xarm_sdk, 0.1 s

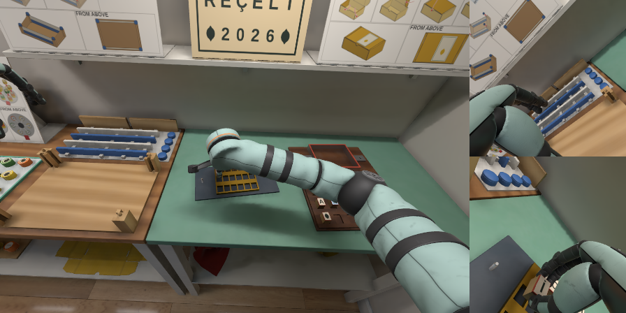R 602 -25 58, 0 -1 -100, 100 1 0, 19, tips 13 23 104, 20 54 106, 5 55 105. L 523 304 328, 0 0 -100, -100 0 0, 81, tips 13 10 103, 18 -89 104, 3 -90 105. Base. Camera 208 -10 509, 70 -11 -70, -13 -99 3
right.set_servo_cartesian([602.2, -25.0, 57.9, -180.0, 0.3, 90.5])
right.set_gripper_position(199)
right.move_thumb(12.5, 23.2, 104.4)
right.move_index(20.1, 54.1, 105.6)
right.move_middle(5.4, 55.2, 104.8)
left.set_servo_cartesian([523.2, 304.2, 327.9, 179.9, 0.2, -89.9])
left.set_gripper_position(850)
left.move_thumb(12.7, 10.3, 103.3)
left.move_index(17.8, -89.0, 104.3)
left.move_middle(3.4, -89.5, 105.2)
base.move(0.0, 0.0, 0.0)

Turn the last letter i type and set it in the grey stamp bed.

right.set_servo_cartesian([601.7, -25.9, 49.8, -180.0, 0.4, 89.1])
right.set_gripper_position(44)
right.move_thumb(14.4, 40.2, 99.1)
right.move_index(19.3, 45.0, 102.6)
right.move_middle(4.7, 48.7, 102.4)
left.set_servo_cartesian([523.3, 304.1, 328.0, 179.9, 0.3, -89.9])
